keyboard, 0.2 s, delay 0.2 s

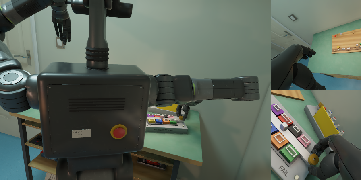R 338 519 1014, 1 100 -1, -33 1 94, 31, tips 14 24 124, 24 70 126, 7 70 125, -10 40 66, -21 39 59. L -311 98 865, 0 100 0, 23 0 -97, 96, tips 15 12 123, 21 -106 124, 4 -106 125, -13 -107 122, -28 -104 102. Base. Camera 598, 3 34 94, 100 -9 0

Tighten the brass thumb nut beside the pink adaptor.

R> w1 q16 x1
